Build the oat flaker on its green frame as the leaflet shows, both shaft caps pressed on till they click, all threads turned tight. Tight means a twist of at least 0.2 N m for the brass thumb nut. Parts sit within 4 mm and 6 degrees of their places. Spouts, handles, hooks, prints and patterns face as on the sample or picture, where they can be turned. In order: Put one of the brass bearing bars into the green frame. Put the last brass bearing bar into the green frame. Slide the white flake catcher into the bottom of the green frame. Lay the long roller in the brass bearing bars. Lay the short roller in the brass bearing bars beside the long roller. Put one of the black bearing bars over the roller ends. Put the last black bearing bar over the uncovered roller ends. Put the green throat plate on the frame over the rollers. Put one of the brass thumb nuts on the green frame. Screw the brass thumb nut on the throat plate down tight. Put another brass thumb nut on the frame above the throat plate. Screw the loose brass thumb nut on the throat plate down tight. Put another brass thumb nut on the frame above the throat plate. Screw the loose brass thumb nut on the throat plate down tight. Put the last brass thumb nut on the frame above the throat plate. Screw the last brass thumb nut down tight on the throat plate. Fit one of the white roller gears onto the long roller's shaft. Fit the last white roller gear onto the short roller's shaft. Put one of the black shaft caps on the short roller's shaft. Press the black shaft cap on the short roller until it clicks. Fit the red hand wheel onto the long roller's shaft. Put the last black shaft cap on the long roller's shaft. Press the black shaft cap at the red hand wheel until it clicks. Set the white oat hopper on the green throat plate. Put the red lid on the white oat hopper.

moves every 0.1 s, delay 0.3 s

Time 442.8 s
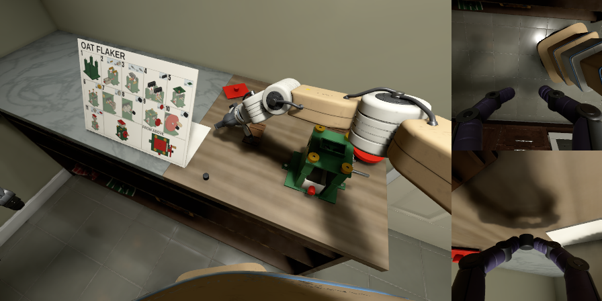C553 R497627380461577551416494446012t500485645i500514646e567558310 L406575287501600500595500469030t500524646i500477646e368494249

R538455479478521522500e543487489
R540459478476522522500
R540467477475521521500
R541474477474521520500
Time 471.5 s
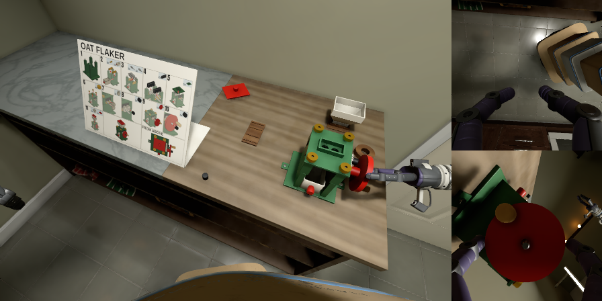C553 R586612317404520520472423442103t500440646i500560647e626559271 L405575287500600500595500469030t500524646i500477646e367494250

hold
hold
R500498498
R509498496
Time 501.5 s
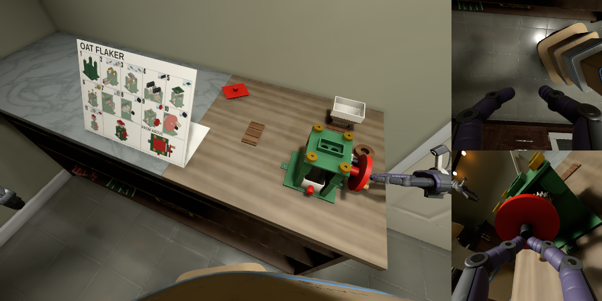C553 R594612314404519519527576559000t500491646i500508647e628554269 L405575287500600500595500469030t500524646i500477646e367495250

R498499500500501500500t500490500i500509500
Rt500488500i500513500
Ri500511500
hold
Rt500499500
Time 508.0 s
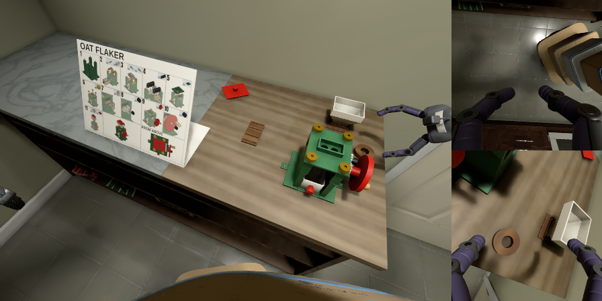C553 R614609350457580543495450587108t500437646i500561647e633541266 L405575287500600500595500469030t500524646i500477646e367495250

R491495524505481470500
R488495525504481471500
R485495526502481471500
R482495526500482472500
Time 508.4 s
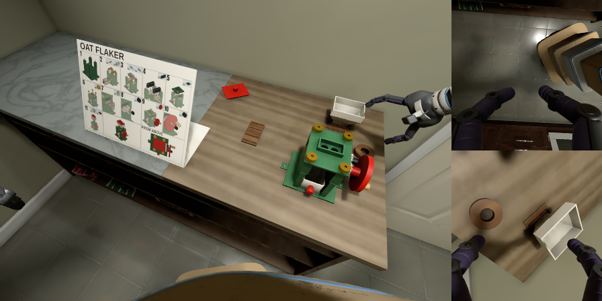C553 R613608362484588545447454572108t500437646i500562647e628542277 L405575287500600500595500469030t500524646i500477646e367495250

R480495525499484474500
R479495523498485477500
R482496518497489482500
R485496513498492487500
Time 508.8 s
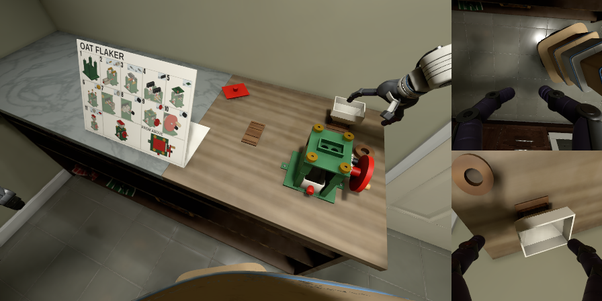C553 R608607372505590544419478555108t500437646i500562647e620542288 L405575287500600500595500469030t500524646i500477646e367495249

R492497506499496493500
hold
R500499499
hold
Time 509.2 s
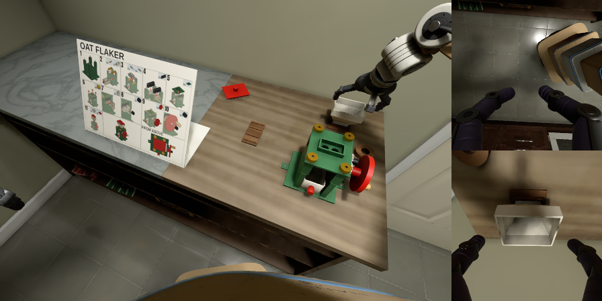C553 R602605379519589542409500542108t500437646i500562647e608540299 L405575287500600500595500469030t500524646i500477646e367495249

hold
hold
hold
R500499498
hold
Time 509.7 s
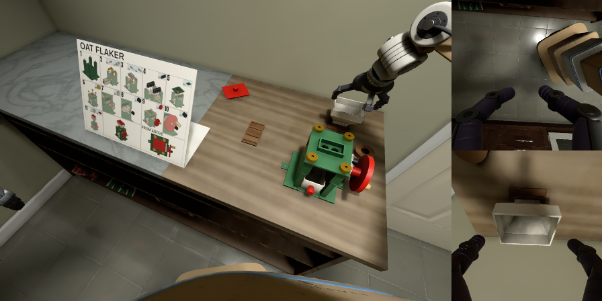C553 R602605380520589542409501542108t500437646i500562647e607540300 L405575287500600500595500469030t500524646i500477646e367495249

R500499498
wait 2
R501507502
R503515506
R504520507
R504520508
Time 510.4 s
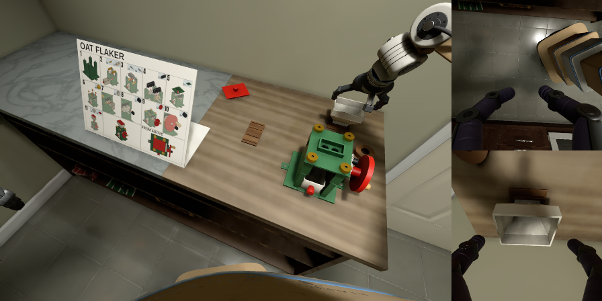C553 R602606380520589542409500542108t500437646i500562647e607540300 L405575287500600500595500469030t500524646i500477646e367495249

R503516507500500501500
R503512505
R501505502501500500500
hold
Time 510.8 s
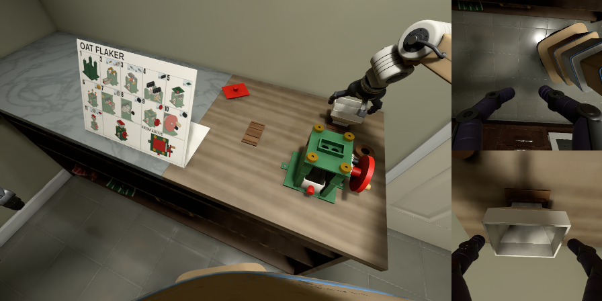C553 R604615383520589542409500542108t500437646i500562647e604543302 L405575287500600500595500469030t500524646i500477646e367495249

hold
hold
Rt500508500i500495500
hold
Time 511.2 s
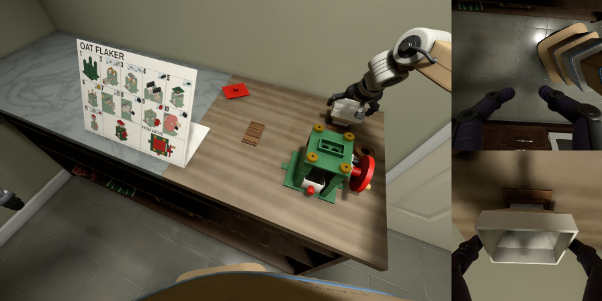C553 R604617385519589542409500542108t500437646i500562647e602545303 L405575287500600500595500469030t500524646i500477646e367495249

Ri500495500
Rt500497500i500495500
Rt500502501i500491501
Rt500510501i500482501
R500497498t500518501i500477501
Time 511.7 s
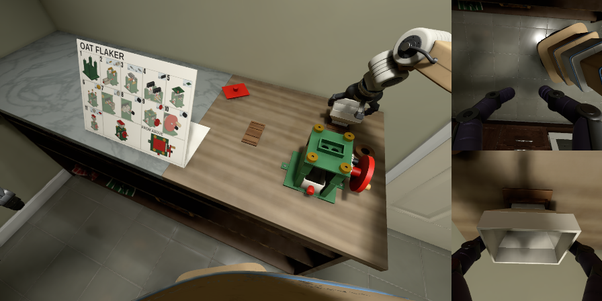C553 R604617385519589542409500542098t500444646i500558646e602545303 L405575287500600500595500469030t500524646i500477646e367495249

R500489498i500478500
R499478497t500519500i500475499
R495468492e506483499
R489462484
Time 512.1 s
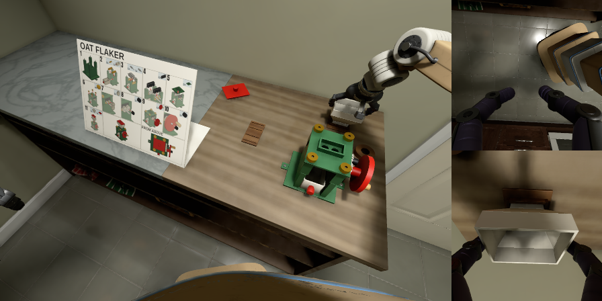C553 R604617385519589542409500542095t500443646i500554647e602545303 L405575287500600500595500469030t500524646i500477646e367495249

R481460473i500474499
R475461465e511478494
R472460461e510462494 Le501499502
R472462459e505448493
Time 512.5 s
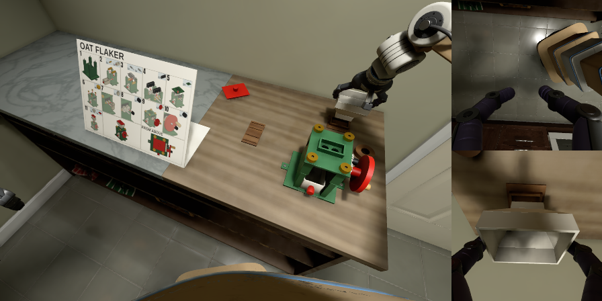C553 R600602379519588542409500542094t500444646i500555647e607538300 L405575287500600500595500469030t500524646i500477646e367495249

R472463458e500445492
R472463458e494445491
R472462458e490446489
R472463457e486448487
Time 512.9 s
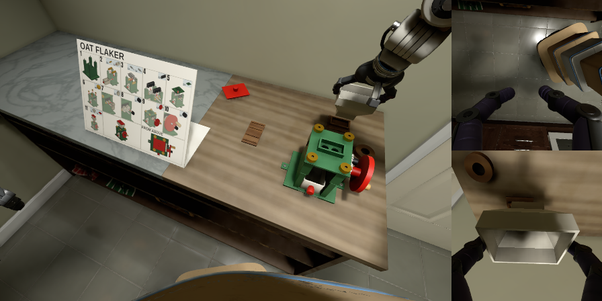C553 R588586363519588543409499542094t500444646i500555647e611519297 L405575287500600500595500469030t500524646i500477646e367494249

R471471456e482453487
R469481454e478457488
R470495456e474462490
R474506461e471469494
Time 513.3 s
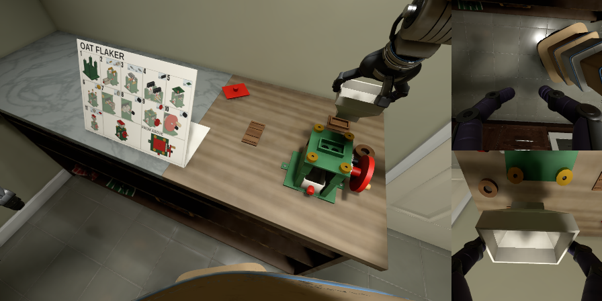C553 R576572347519588543409499542094t500444646i500555647e606498291 L405575287500600500595500469030t500524646i500477646e367494249

R483513472e477483500
R491514484
R497509493
R500503497
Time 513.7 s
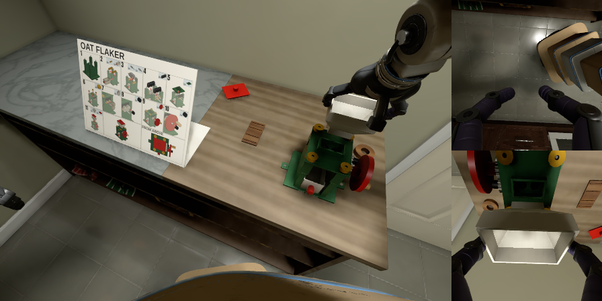C553 R566573333520588543409500542094t500444646i500555647e598487289 L405575287500600500595500469030t500524646i500477646e367494250

hold
hold
R500503498
R501507498
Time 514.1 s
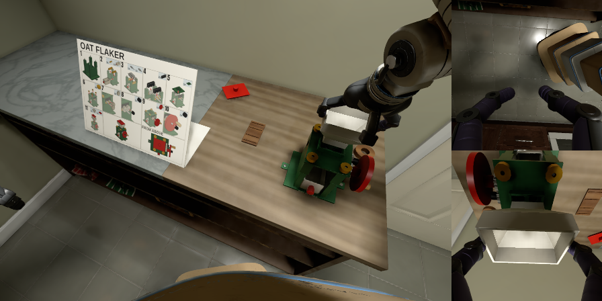C553 R564576330519589542409500542094t500444646i500555647e594486290 L405575287500600500595500469030t500524646i500477646e367494249

R502507498
R501504498
R501502499
R500502499
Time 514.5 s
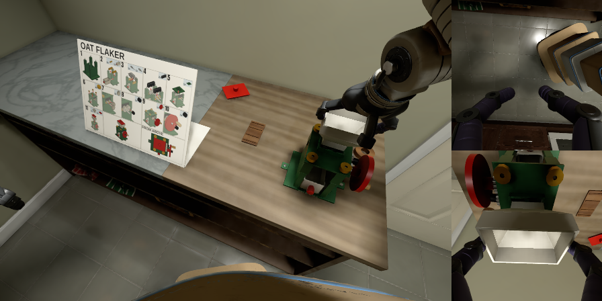C553 R564578330519589542409500542094t500444646i500555647e594487291 L405575287500600500595500469030t500524646i500477646e367494249

R500502499
R500502499
R501501499
hold
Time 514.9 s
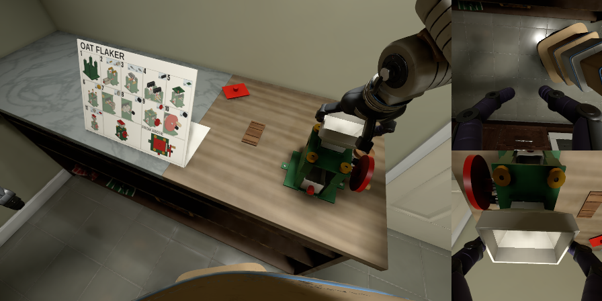C553 R564580330519589542409500542094t500444646i500555647e594488292 L405575287500600500595500469030t500524646i500477646e367494249

hold
hold
hold
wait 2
R501499499
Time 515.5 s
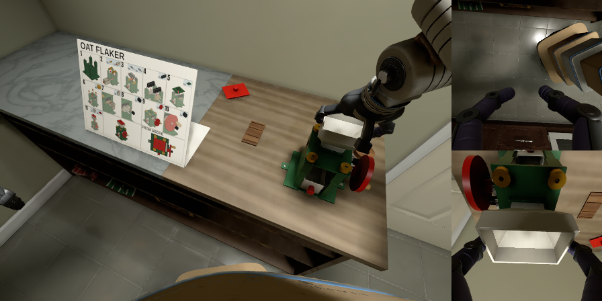C553 R565581330519589542409500542094t500444646i500555647e594489293 L405575287500600500595500469030t500524646i500477646e367494249

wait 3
R501501498
R501503498
R501505499
R500504499
R500502499
hold
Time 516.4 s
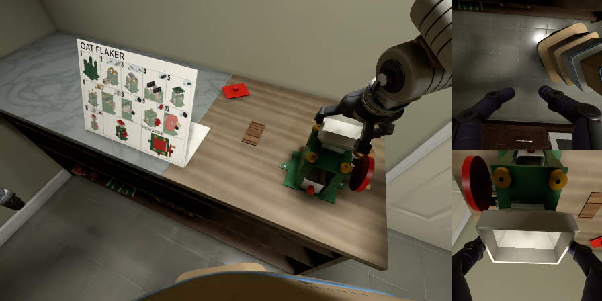C553 R565582330519589542409500542094t500444646i500555647e594490294 L405575287500600500595500469030t500524646i500477646e367494249

hold
Rt500509501i500487501
Rt500499500i500500501
Rt500498500i500502500
Rt500496500i500504500
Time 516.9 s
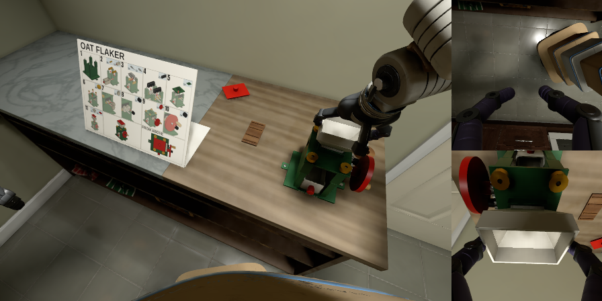C553 R565583330519589542409500542096t500444646i500556647e593490294 L405575287500600500595500469030t500524646i500477646e367494249

hold
hold
Rt500499500
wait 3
R500490497 L491497500500504501500
R500478495 L479496501501510502500
R500464493498502502500 L467495502501517503500
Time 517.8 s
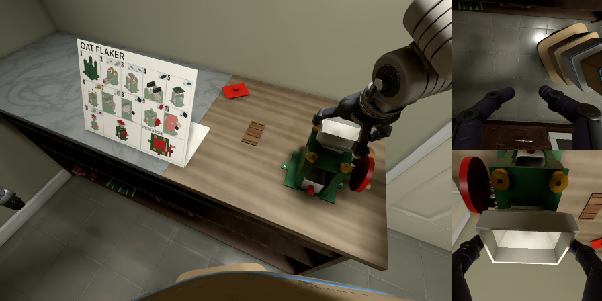C553 R565583330519589542409500542104t500439646i500560647e593490294 L405575287500600500595500469030t500524646i500477646e367494249

R500455491495505504500e514480472 L462495503501522504500e494504487
R502446489491507507500e516481467 L466494503501519504500e498498488
R506446486489509508500e516485469 L476495501500512503500e500496491
R511456473487511509500e517488467 L488497500500506502500e501497497
